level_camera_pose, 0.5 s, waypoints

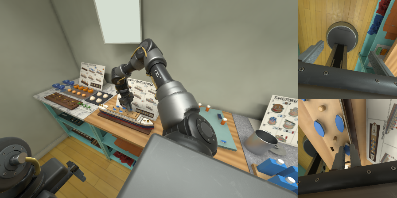R -145 506 575, 15 99 -7, 41 0 91, 13. L -228 362 51, 0 100 0, 45 0 89, 110. Base. Head -63 35. Camera 631, 0 58 81, 100 0 0
R464626394515599493541500591013 L443591263500600500545500589110 B500500500 E500500

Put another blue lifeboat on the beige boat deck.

R464628394515599493541500591007
